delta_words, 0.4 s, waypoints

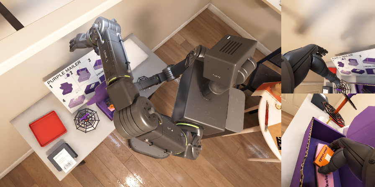R -10 1158 339, 0 100 0, -96 0 -28, 65, tips 13 0 105, 18 78 105, 3 78 105, -11 79 103, -24 74 92. L -129 627 412, 0 100 0, 96 0 -29, 81, tips 13 10 103, 18 -89 104, 3 -90 105, -11 -90 102, -24 -88 86. Base. Camera 1194, 14 93 34, 99 -15 0

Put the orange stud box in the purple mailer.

R right 0 tipleft 1 open 4t500497500i500503500m500503500r500503500l500501500 L away 1 tipaway 0 B500500500
